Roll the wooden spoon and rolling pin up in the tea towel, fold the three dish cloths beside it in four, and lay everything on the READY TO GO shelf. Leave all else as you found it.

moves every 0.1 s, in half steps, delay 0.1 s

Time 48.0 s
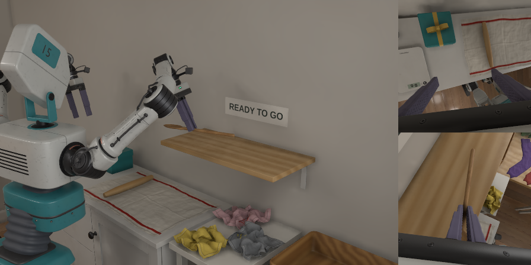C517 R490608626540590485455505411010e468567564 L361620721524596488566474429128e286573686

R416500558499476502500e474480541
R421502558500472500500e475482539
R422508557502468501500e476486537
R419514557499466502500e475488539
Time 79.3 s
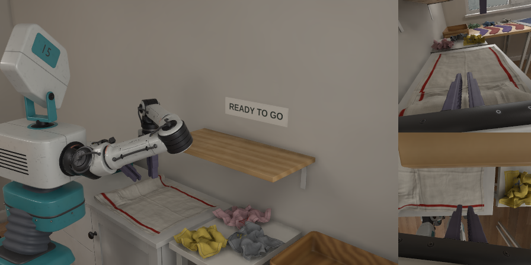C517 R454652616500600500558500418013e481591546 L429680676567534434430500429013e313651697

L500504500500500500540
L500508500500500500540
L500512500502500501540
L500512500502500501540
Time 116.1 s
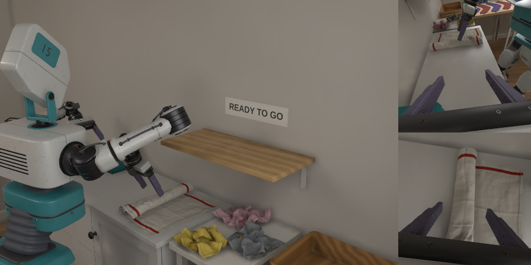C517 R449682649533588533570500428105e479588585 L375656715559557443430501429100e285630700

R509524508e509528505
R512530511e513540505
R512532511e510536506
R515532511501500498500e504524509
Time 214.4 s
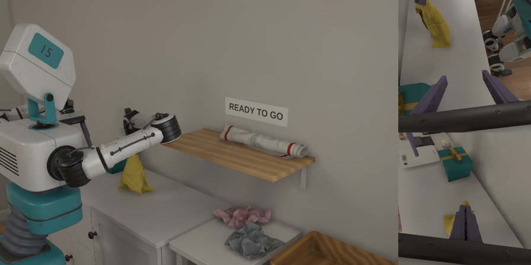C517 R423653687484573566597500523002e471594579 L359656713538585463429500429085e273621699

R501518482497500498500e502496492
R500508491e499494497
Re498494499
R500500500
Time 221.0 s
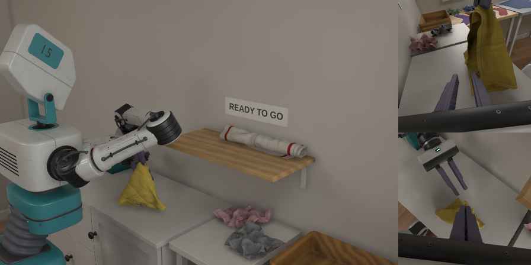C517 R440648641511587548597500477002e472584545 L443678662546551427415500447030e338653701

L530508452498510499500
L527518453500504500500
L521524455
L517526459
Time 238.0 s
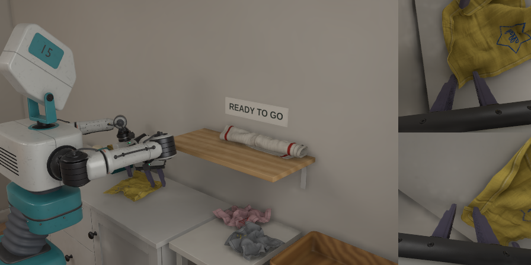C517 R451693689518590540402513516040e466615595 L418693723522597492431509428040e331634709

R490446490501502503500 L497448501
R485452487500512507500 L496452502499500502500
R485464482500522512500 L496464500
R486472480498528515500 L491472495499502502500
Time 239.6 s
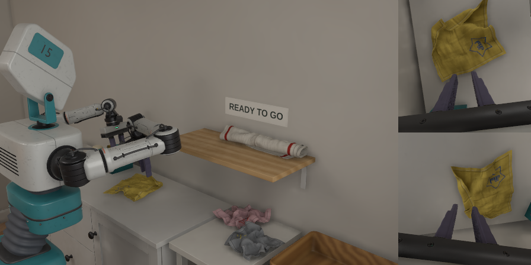C517 R439672672506595532443477579034e471606585 L405672712518598488430504428034e321626712

R488492481500532516500 L479492481499502502500
R488494481498532515500 L482494483
R489496482495532513500 L484494484499500502500
R489494482493532512500 L481494485
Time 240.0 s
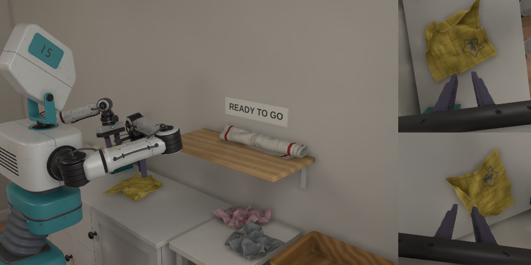C517 R436670668503595530467472590034e472605582 L400671708517598488430504429034e317626712

R488494481492532514500 L481494485497500501500
R488494481495532513500 L484496484
R490496481493532512500 L484496484
R490496481493532512500 L484494484
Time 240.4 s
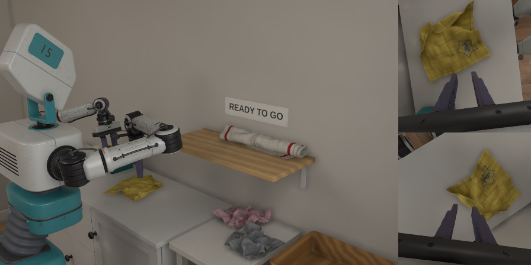C517 R434669664500597525493475596034e472604582 L397669705517598487430502429034e314626712

R489496482493534512500 L483494486499500502500
R489496482493534512500 L483496486
R488496484493532512500 L484496484
R488496484495532513500 L484496484
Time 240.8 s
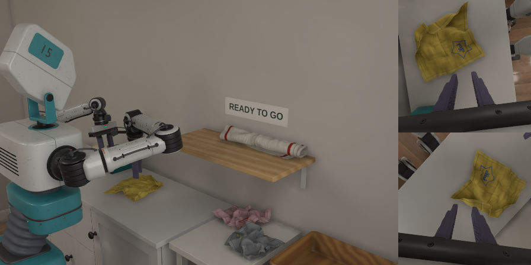C517 R432668660497598521520480596034e472604581 L393668702516598487430502429034e311625712

R488496484495532513500 L483496486499502502500
R488498484493532512500 L483496486
R488498484492532514500 L484498484
R490498485492532514500 L484498484
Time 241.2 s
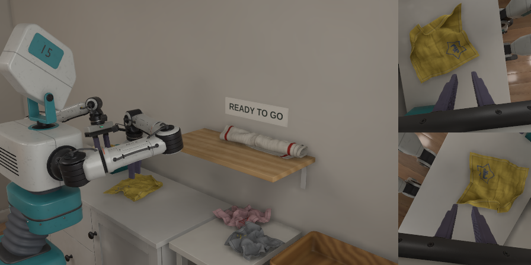C517 R429667656492598518545488589034e473604580 L389667698515598486429501429034e308625712

R490500485493532512500 L483498486497500501500
R491500488494530510500 L485500487
R490498490495526509500e502494492 L488500489499500502500
R492500493496518507500e501492494 L492500491
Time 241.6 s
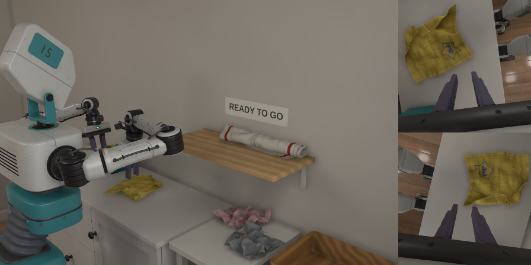C517 R427667653487598515565497576034e474604578 L386667695515598485429500429034e305625711

R496500495497512505500 L494498494
L497500498
L498500499
R500500500500500500500
hold
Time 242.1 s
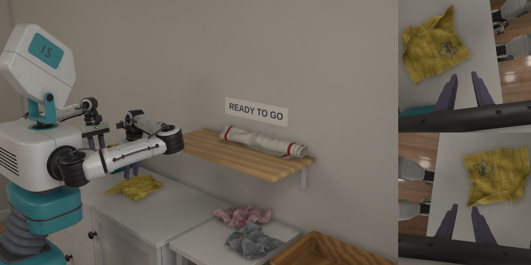C517 R426667652485598515571500571034e474603578 L384667694514598485429500429034e304625711

L502500501
R497500505500506500500 L504500505500506500500
R492500509500512500500 L510500510502512501500
R484502516500518500500 L518502517504518500500
R479502520498524499500 L525504521507522500500
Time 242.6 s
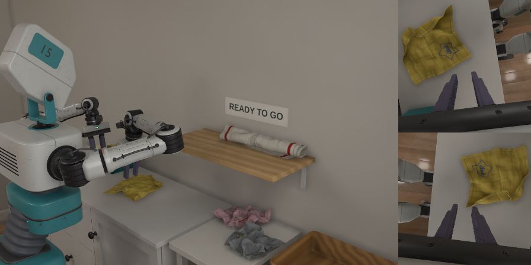C517 R425667653486598515574500567034e474603579 L386667695513598485426500433034e306625711

R476504526498530499500 L529506526507528500500
R474506529499534497500 L532506530506532501500
R471510530499534497500 L534508533509534500500
R471510530498534499500 L536510534509534500500
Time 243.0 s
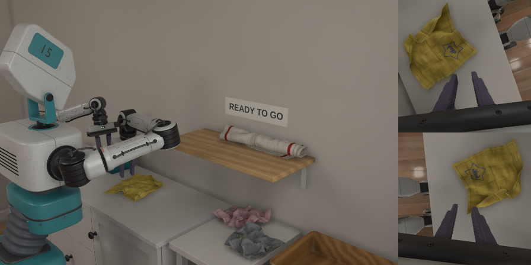C517 R420668659490598517587500550034e470601586 L392668700510599487414502449034e313625712

R473512531500536500500 L534514533509534500500
R472514528500536500500 L535516531509534500500
R472514528498534499500 L537516532509534500500
R471514530499534497500 L536516534509534500500
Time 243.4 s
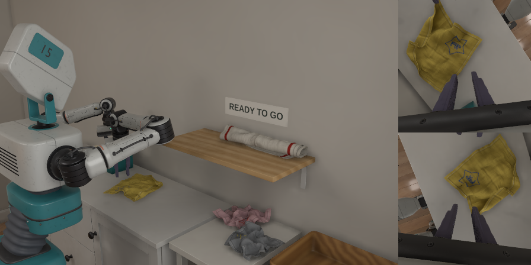C517 R414671665496598518597500525034e464600595 L399671708507599491404504474034e323625712

R471518530499534497500 L537518535510534499500
R471518530500534500500 L537520535510536499500
R470520532502534501500 L538522533506536501500
R470524533503534499500 L540524534502534501500
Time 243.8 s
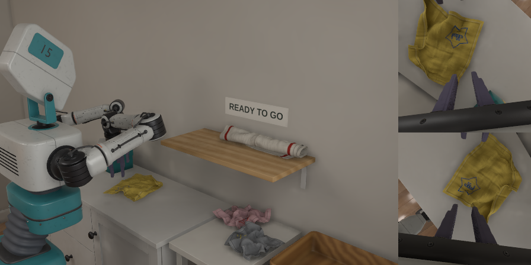C517 R408674672501599517600499499034e456599604 L408675715505600495400505500034e332625711

R466530536504534500500 L544530539498534503500
R465536537507532500500 L546536540497534505500
R472544533507532500500 L538544533497534505500
R477550524506530501500 L529550526498532503500
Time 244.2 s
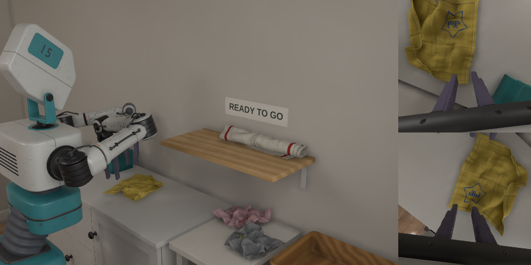C517 R401681680506598518597499474034e446602612 L417682723500600493403502526034e346625707

R488552514504520500500 L515554513499522502500
R495552504503508499500 L507554504500510500500
R499544502 L502546501500504500500
R500534500502500501500 L499534502
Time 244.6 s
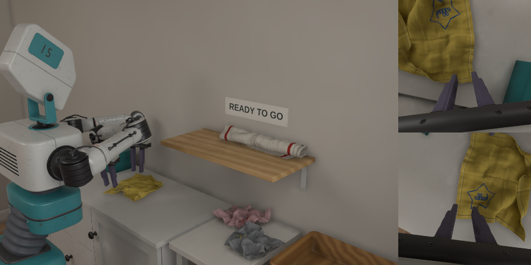C517 R398692683509598520591500459034e441608617 L421693726497600491409500542034e354628702

R500518500 L500518500
L500506500
R500500500
hold
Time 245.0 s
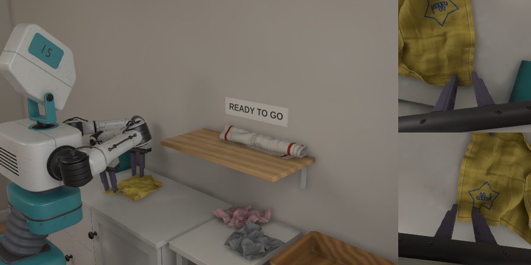C517 R397697683509597521591500459034e441610617 L421698727496600492409500542034e355630702

hold
L500502500
R500502500 L500504500
R500506500 L500506500
R500506500 L500506500
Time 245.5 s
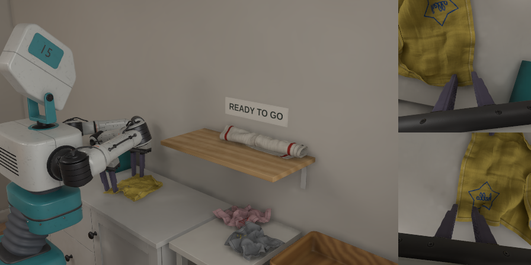C517 R398697683509597521591500459034e441610617 L421698727497600492409500542034e355630702

R500504500 L500508500
R500504500 L500510500
hold
hold
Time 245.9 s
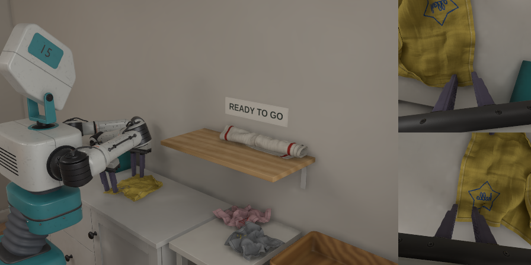C517 R398698683509597521591500459034e441611617 L421698727497600492409500542034e355630702

R500504500500500500497 L500510500500500500497
hold
L500508500
hold
R502506501499500502497
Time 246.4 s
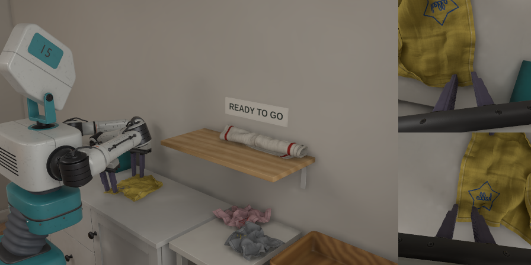C517 R398698683509597521591500459031e441611617 L421698727497600492409500542032e355630702

L500508500499500502497
R500504500500500500497
L499510502500500500497
R499506502500500500497
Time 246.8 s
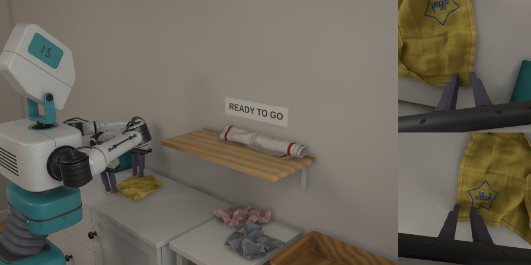C517 R398698683509597521591500459026e441611617 L421698727497600492409500542026e355630701

L497508501499500502497
R500506500497500501497
L498510499499500502497
R500506500500500500497
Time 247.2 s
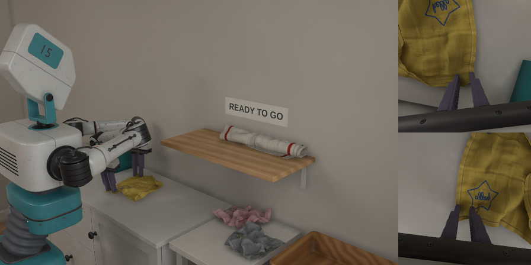C517 R398698683509597520591500459021e441611617 L421698727496600492409500542021e355630701

L497508501500500500497
R500506500500500500497
L497510501499500502497
R500506500500500500497
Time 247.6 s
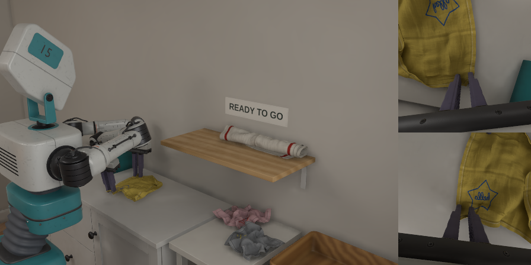C517 R397698683509597521591500459017e441611617 L421698727497600493409500542016e354630702

L500508500499500502497
R500506500499500502497
L498510499497500501497
R500504500500500500497
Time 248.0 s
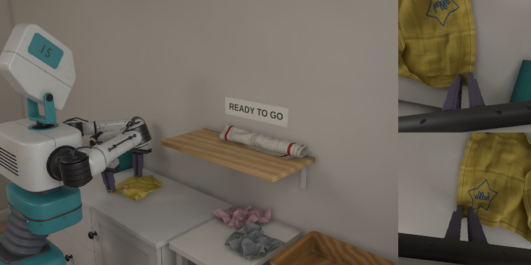C517 R398698683509597521591500459013e441611617 L421698727497600492409500543011e355630701

R500506500 L497508501500498500497
R500506500500500500497
L497508501499500502497
R500504500497500501497
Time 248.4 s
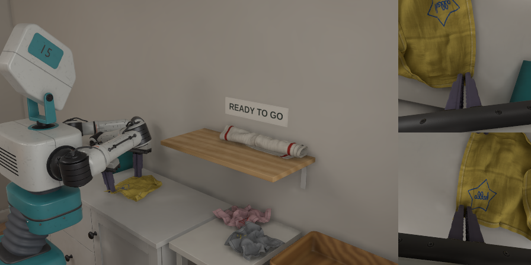C517 R398698683510597521591500459006e441611617 L421698727497600492409501542003e355630702

hold
R498506499
hold
hold
R498506499500500500507 L500510500
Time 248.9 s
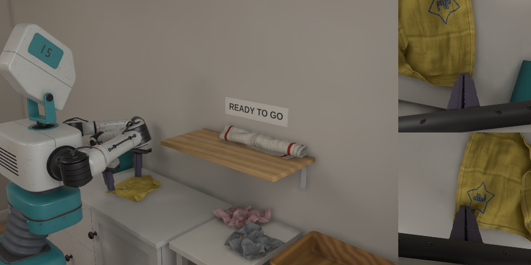C517 R398698683509597521591500459002e441611617 L421698727497600492409500542003e355630702

hold
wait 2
R498506499499498502507
hold
hold
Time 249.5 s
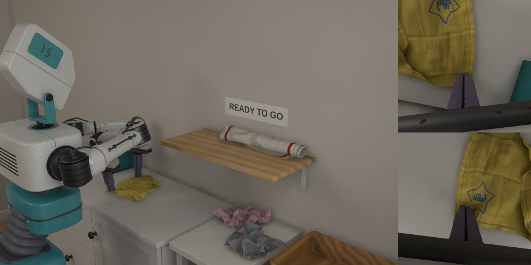C517 R398698683509597521591500459003e441611617 L421698727497600492409500542003e355630701

R498506499500500500490
hold
hold
R498506499497500501500
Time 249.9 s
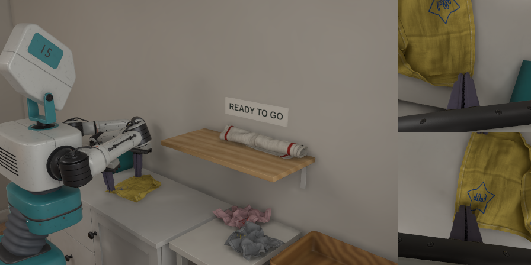C517 R398698683510597522591500459003e441611617 L421698727497600492409500542003e355630701

hold
hold
R499492497 L500498500
R502478497 L501484498
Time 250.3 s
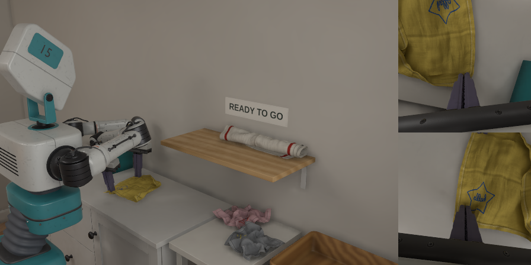C517 R398698683510597521591500459002e441611617 L421698727497600492409500542003e355630701

R503460495 L504460498
R505446491500498500500 L506442494501498498500
R511434488500490500500 L502432492500490500500
R517430482500482500500 L498430492500482500500
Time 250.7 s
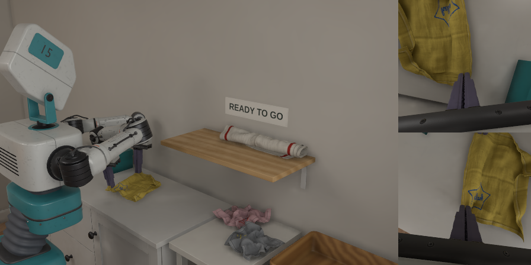C517 R398690682509597521592500460002e443606616 L422691726497600492409500542003e355627702

R522428473499478502500 L493428489500478500500
R526428467499476502500 L488428484500476500500
R528432463498476499500 L484432479500476500500
R527436460498476499500 L481434477500476500500
